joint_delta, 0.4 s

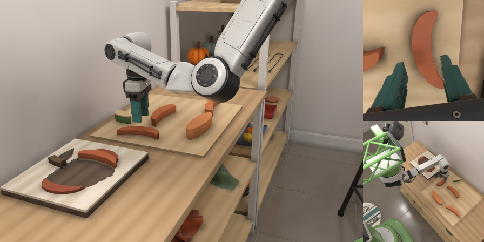R joints -61 31 70 92 -30 -102 -24, 771 44 77, 0 0 -100, -20 98 0, 48. Torso joints 536. Base. Camera 106 981 540, 44 -81 -39, -88 -47 -2

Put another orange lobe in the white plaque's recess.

R499486506471514532513500 B500500500
